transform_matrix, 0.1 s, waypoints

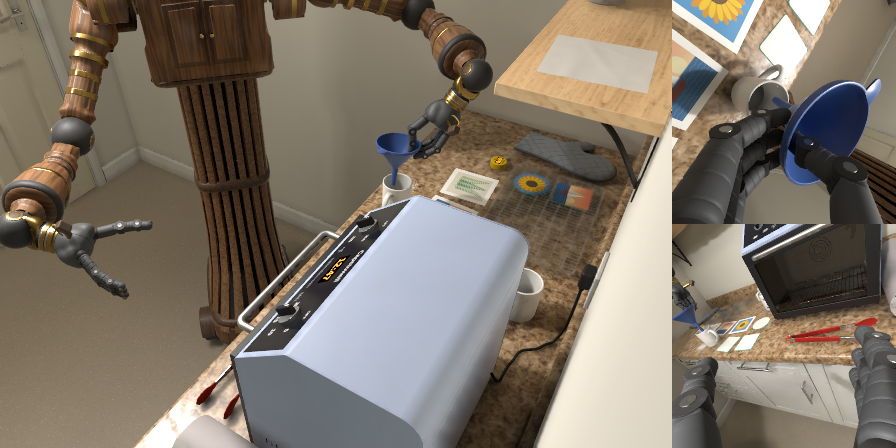R 683 -211 209, 31 92 -24, 87 -37 -32, 126, tips 0 -75 145, 23 74 147, 0 74 147, -23 74 147. L 426 480 195, -3 -57 -82, -18 -80 57, 0, tips 0 8 144, 23 -3 145, 0 -6 147, -23 -2 145. Camera 1566 33 1000, -74 15 -66, 21 98 -2
right matrix: 0.384 0.871 0.306 0.683 0.112 -0.373 0.921 -0.211 0.916 -0.320 -0.241 0.209; gripper: 0.126; thumb: 0.000 -0.075 0.145; index: 0.023 0.074 0.147; middle: 0.000 0.074 0.147; ring: -0.023 0.074 0.147
left matrix: 0.983 -0.183 -0.031 0.426 -0.167 -0.803 -0.572 0.480 0.080 0.567 -0.820 0.195; gripper: 0.000; thumb: 0.000 0.008 0.144; index: 0.023 -0.003 0.145; middle: 0.000 -0.006 0.147; ring: -0.023 -0.002 0.145

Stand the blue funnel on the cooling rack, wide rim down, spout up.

right matrix: 0.521 0.814 0.256 0.682 0.147 -0.381 0.913 -0.182 0.841 -0.438 -0.318 0.207
left matrix: 0.956 -0.288 -0.058 0.436 -0.273 -0.797 -0.538 0.463 0.109 0.530 -0.841 0.231; thumb: 0.000 -0.013 0.131; index: 0.023 0.008 0.140; middle: 0.000 0.009 0.139; ring: -0.023 0.009 0.140
